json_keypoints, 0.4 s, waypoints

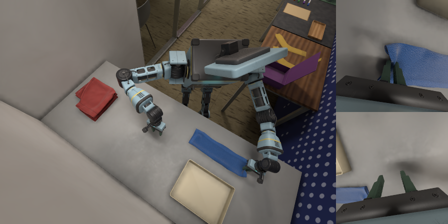R 439 -382 936, 19 4 -98, -54 -83 -14, 46. L 678 222 811, 1 -20 -98, -55 -82 17, 9. Base. Camera 749 -358 1907, -42 5 -90, 3 100 4
{"right": {"points": [416.2, -386.8, 1054.2, 456.3, -354.7, 940.9, 420.7, -409.1, 931.9]}, "left": {"points": [677.1, 246.6, 928.5, 670.2, 210.3, 813.4, 686.1, 234.0, 808.6]}, "base": [0.0, 0.0, 0.000]}

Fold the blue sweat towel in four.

{"right": {"points": [415.9, -386.9, 1054.3, 456.1, -354.8, 941.0, 420.5, -409.2, 932.0]}, "left": {"points": [666.0, 240.7, 970.2, 666.4, 206.2, 854.6, 680.6, 226.4, 851.3]}, "base": [-0.1, 0.1, 0.000]}
